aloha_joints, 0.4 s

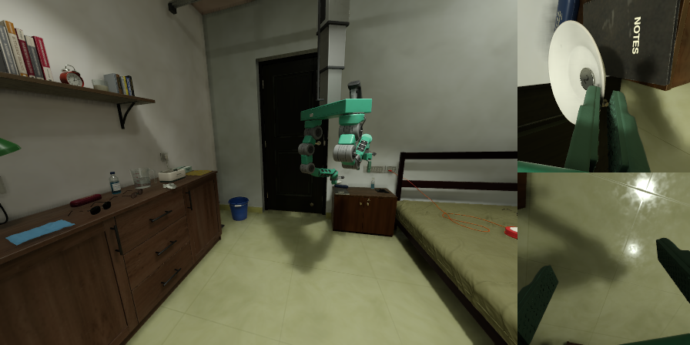R joints -36 -39 91 63 117 152 152, 329 1 831, 0 0 -100, 0 -100 0, 104. L joints 19 -31 24 87 136 44 123, 409 463 582, 54 54 -65, -46 -46 -76, 10. Torso joints 166. Base. Camera -835 -1279 1169, 21 96 -21, 97 -22 -5
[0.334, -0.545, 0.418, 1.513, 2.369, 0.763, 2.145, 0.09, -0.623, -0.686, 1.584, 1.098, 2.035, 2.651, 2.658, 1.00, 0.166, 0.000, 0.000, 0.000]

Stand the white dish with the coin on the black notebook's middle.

[0.332, -0.272, 0.342, 1.240, 2.355, 0.702, 2.219, 0.00, -0.623, -0.685, 1.582, 1.097, 2.036, 2.650, 2.659, 1.00, 0.166, 0.000, 0.000, 0.000]
